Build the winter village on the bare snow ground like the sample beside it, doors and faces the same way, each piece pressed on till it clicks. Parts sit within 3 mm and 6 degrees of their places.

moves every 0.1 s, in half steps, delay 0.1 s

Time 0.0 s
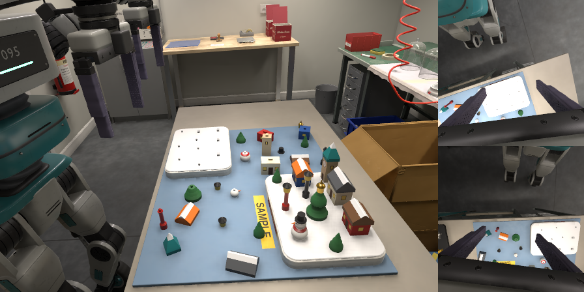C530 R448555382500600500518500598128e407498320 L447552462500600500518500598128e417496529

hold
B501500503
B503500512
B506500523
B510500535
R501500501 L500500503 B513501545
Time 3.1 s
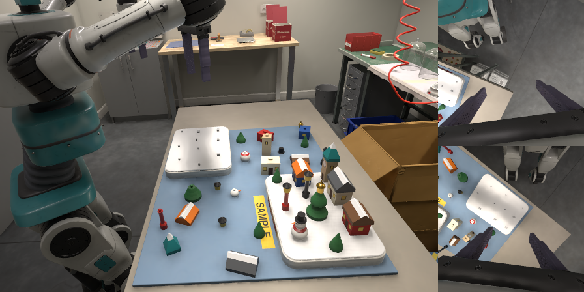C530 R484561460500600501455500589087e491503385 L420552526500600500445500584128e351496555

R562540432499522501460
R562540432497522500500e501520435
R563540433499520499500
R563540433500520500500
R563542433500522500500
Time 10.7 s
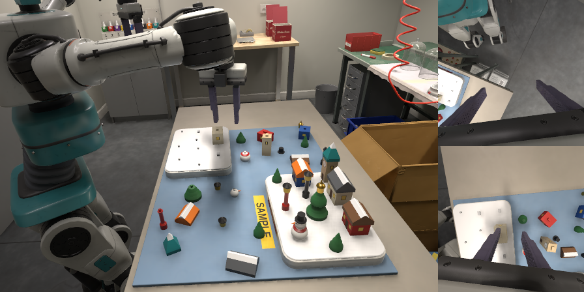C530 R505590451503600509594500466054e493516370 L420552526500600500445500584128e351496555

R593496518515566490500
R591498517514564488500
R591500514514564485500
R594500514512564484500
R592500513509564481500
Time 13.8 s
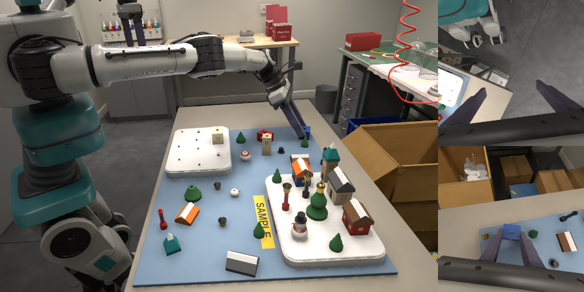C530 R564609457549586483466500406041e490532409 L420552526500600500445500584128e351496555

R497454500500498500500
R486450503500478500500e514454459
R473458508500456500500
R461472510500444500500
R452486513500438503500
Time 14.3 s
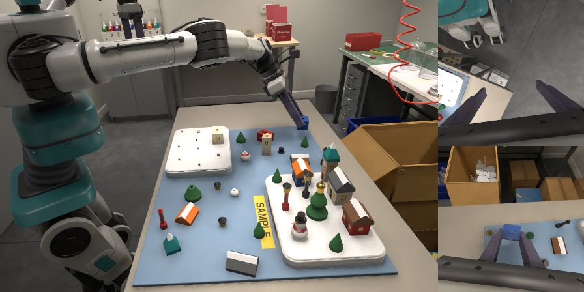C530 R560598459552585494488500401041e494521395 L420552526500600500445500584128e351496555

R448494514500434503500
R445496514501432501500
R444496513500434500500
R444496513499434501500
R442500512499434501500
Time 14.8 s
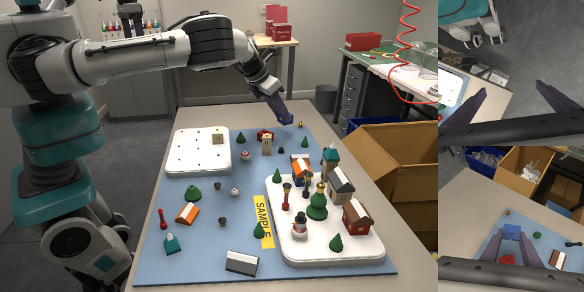C530 R545596462545585525549500413041e494520374 L420552526500600500445500584128e351496555

R441500510501434501500e493500452
R441500510501434501500
R439500509500434500500
R439500509500432500500
R438500508499432501500
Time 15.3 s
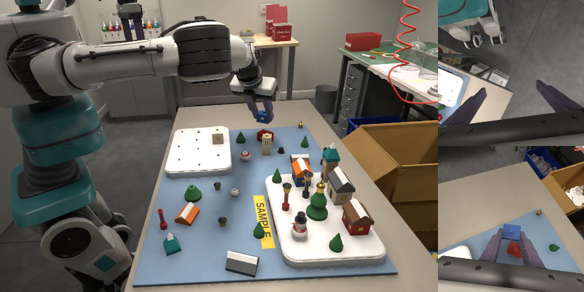C530 R528596465522586547591500458041e492521363 L420552526500600500445500584128e351496555

R438500505499434501500
R438500505500432500500
R439500503500432500500
R438502502500432500500
R439502500500432500500
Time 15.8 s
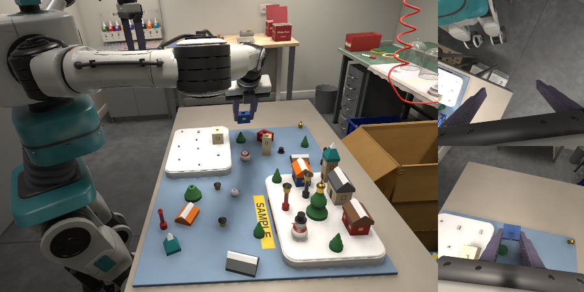C530 R513596466492586551599500515041e492525363 L420552526500600500445500584128e351496555

R439500500500434500500
R438500499500434500500e508502538
R440502496500434500500
R443502496500432500500
R442504495500432500500
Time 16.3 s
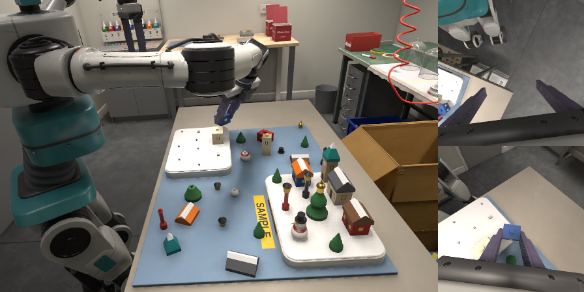C530 R495596466461586534566500575041e495529375 L420552526500600500445500584128e351496555

R442504495501434499500
R447504495501436499500
R456506494499444499500
R463506495497454500500
R474506495500468500500
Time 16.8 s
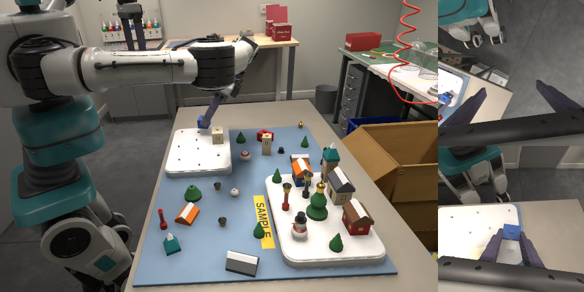C530 R480598465449586507513500599041e495531389 L420552526500600500445500584128e351496555

R486506498500480500500
R493504499500490500500
R497502500500496500500
hold
hold
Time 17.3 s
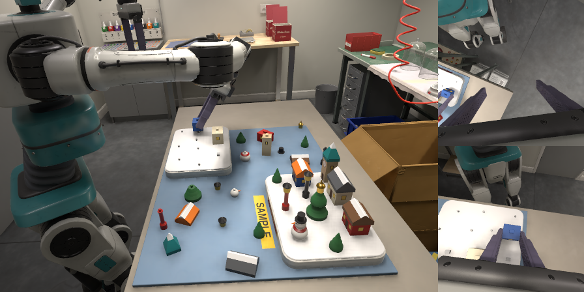C530 R477599464448586499499500600041e494531392 L420552526500600500445500584128e351496555

R500506500
R499510501
R499512501
R500512500
R500512500e500498503
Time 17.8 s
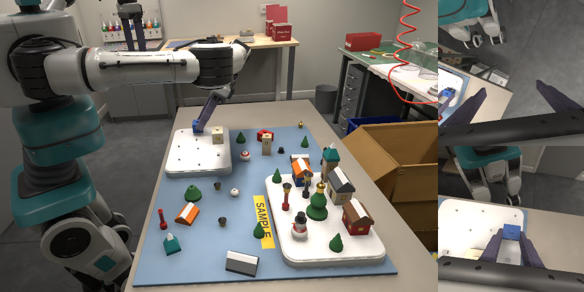C530 R477601464448586499499500600041e494532392 L420552526500600500445500584128e351496555

R500512500
R500512500
R500514500
R500518500
R500520500
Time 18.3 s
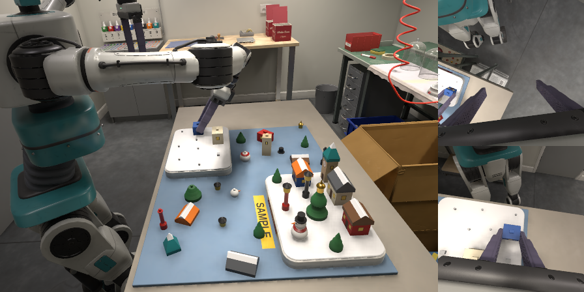C530 R477603464448586500499500600041e494532393 L419552526500600500445500584128e351496554

R500522500
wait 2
R500512500
R500502500500500500510
hold
R500500500
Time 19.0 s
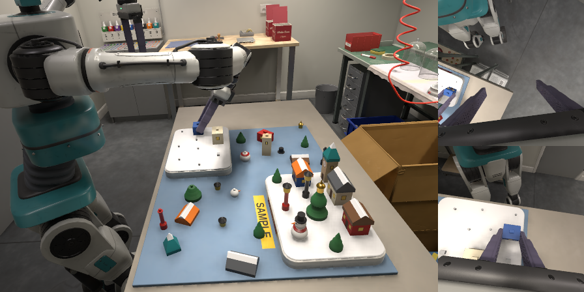C530 R477603464448586500499500600049e494532392 L420552526500600500445500584128e351496555

R500500500
R500494500500500500505
R500474500
R501452493500496497500
R500442459500490492500
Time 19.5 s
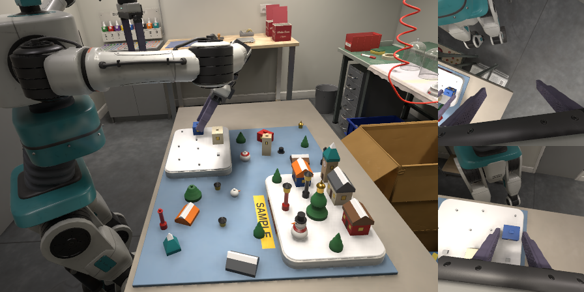C530 R477597464449586499498500600056e494530392 L420552526500600500445500584128e351496554

R499446425501484487500
R498464402501480484500
R497482393501480484500e493474403
R498492388502480486500e487484403
R498496388502480486500e478492397
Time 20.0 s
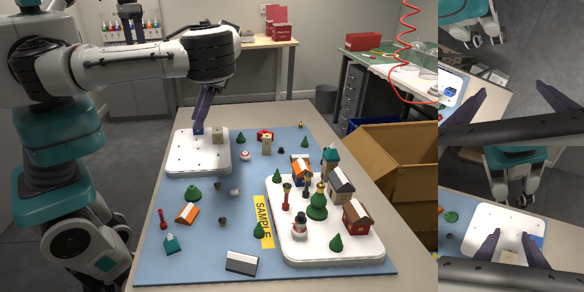C530 R477589441461592494483499599056e494523373 L420552526500600500445500584128e351496554

R498500388502480486500e470496398
R498504388501480487500e463502402
R499506390502480486500
R498510391502480486500
R498516394504480487500
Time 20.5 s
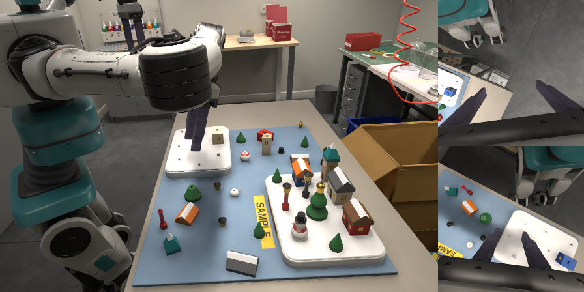C530 R476590407478597492463499593056e481523338 L420552526500600500445500584128e351496555

R500524401504480487500
R499534419504484490500
R498540443503488491500
R499536469501490493500
R501528487501494496500
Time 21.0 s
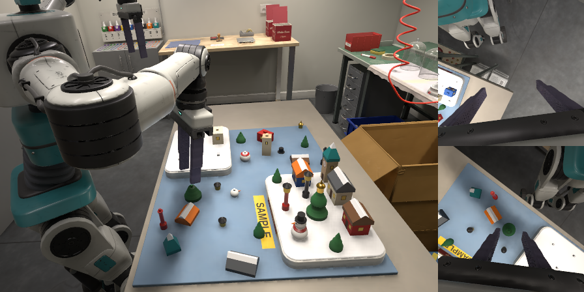C530 R476598389488599494451500587056e465527322 L420552526500600500445500584128e351496555

hold
R500504500
hold
R500500500500498500500
hold
hold
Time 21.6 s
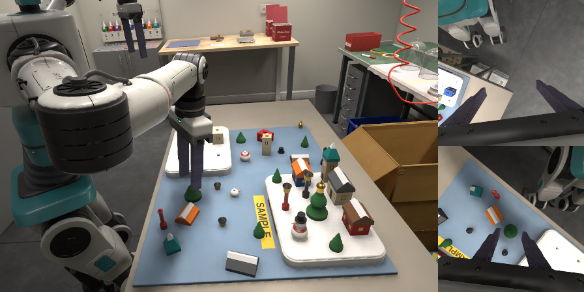C530 R476600388489599494449500586056e463528320 L420552526500600500445500584128e351496555

R500516500
R500532500500502500500
R500542500
R500544500
R500536500
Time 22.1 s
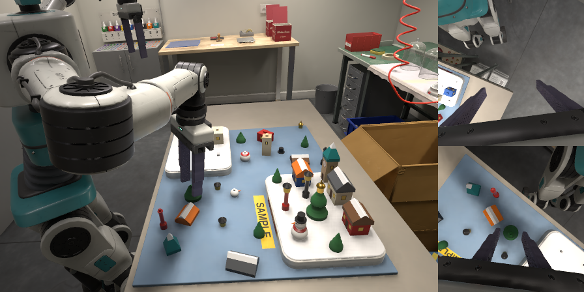C530 R476607388489599494450500586056e464528321 L420552526500600500445500584128e351496555

R500524500
R500512500
hold
hold
R500498500500500500460
R500498500500500500460
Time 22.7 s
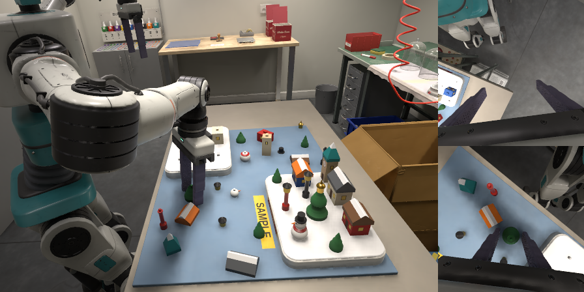C530 R476612388489599494450500586056e465529321 L420552526500600500445500584128e351496555

R500500500500500500460
hold
R500500500500500500460
R500500500500500500490
R500496500500500500490
R500476506500506500490
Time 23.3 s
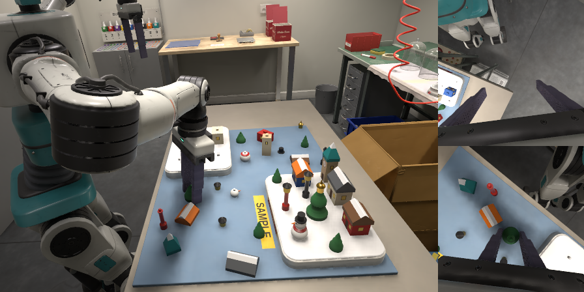C530 R476612388489599494450500586043e465529321 L420552526500600500445500584128e351496555

R501454517500512500500
R500446550500520500500
R501450581500528500500
R502468600500530500500e579482580 Le500502500
R502486609500530500500
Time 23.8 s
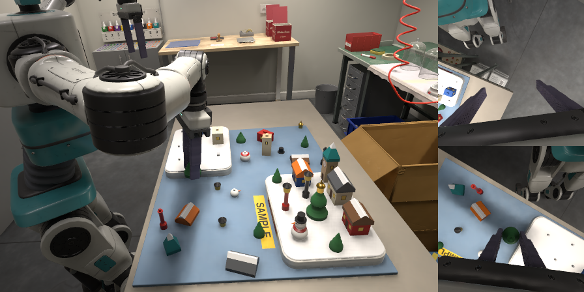C530 R476600401489599496466500594043e472528327 L420552526500600500445500584128e351496555

R502496612500530500500
R501502610501530501500
R502506598503528500500
R503508582503524500500
R500508555503516500500
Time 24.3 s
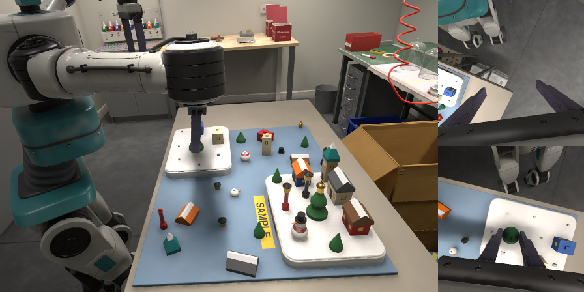C530 R477600430488599498492501600043e490524354 L420552526500600500445500584128e351496555

R501510531501510499500
R500508514
R502504504
hold
R500500500
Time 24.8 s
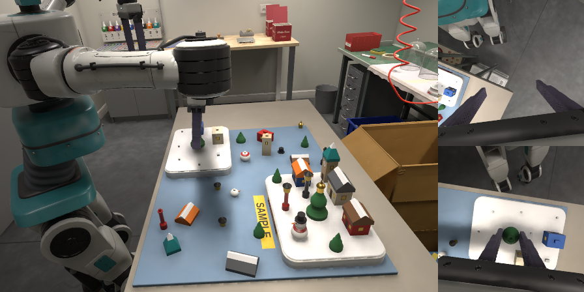C530 R477602436488599500499500600043e492525362 L420552526500600500445500584128e351496555

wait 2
R499506499
R499512499
R500514500
R501514501
R500514500
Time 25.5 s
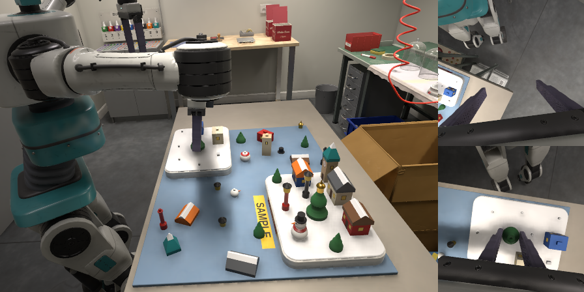C530 R477604436488599499499500600043e492526362 L420552526500600500445500584128e351496555

R500514500e500498503
R500516500
R500518500
R500520500
hold
hold
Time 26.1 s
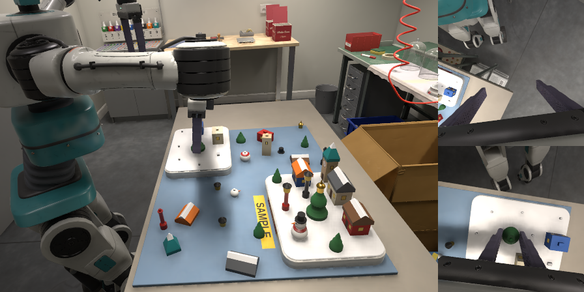C530 R477605436488599500499500600043e492526363 L419552526500600500445500584128e351496555

R500510500
R500502500500500500510
R500500500500500500509
hold
hold
R500496500
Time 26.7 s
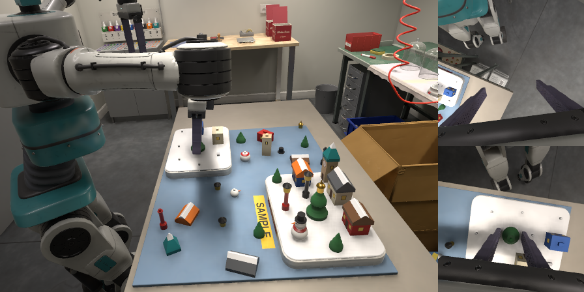C530 R477605436488599500499500600052e492526363 L420552526500600500445500584128e351496555

R500476500
R501456501500504500500
R510446504500522500500
R523446508500542500500
R540458513500556497503
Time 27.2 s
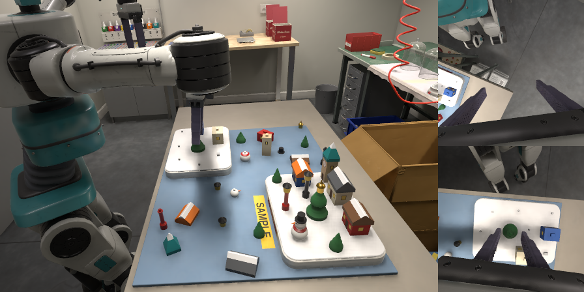C530 R478596437488599501510500599052e492523362 L420552526500600500445500584128e351496555

R552474518498562496500
R557488521497564497500e502484513
R559494522497564497500
R560496521498564496500
R560496521498564496500
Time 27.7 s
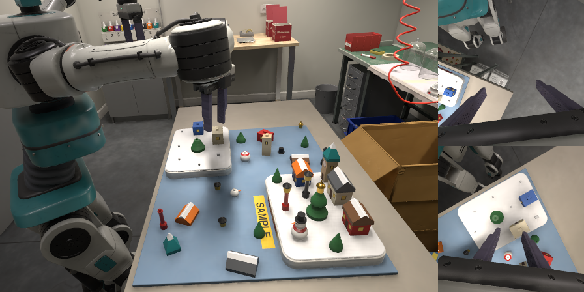C530 R493590442493600505565501576055e492519363 L420552526500600500445500584128e351497555

R559498519497564497500
R559500519497564497500
R559502519497566497500
R559502519499566499500
R559504519499564499500
